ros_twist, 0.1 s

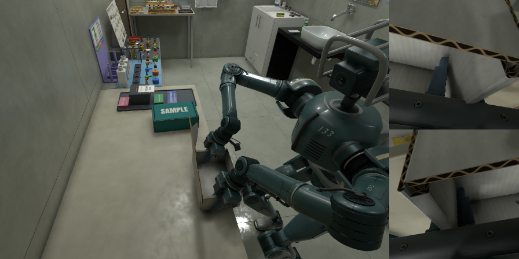R 487 -90 821, 45 -2 -89, 2 100 -1, 10. L 494 126 821, 46 2 -89, -2 100 1, 19. Base. Camera 637 527 1525, -13 -75 -65, -99 15 2

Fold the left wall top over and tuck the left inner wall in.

right_twist: {linear: {x: 0.000, y: 0.000, z: 0.000}, angular: {x: 0.00, y: 0.00, z: 0.00}}
right_gripper: {position: 0.009}
left_twist: {linear: {x: 0.000, y: 0.000, z: 0.000}, angular: {x: 0.00, y: 0.00, z: 0.00}}
left_gripper: {position: 0.014}
cmd_vel: {linear: {x: 0.000, y: 0.000}, angular: {z: 0.00}}
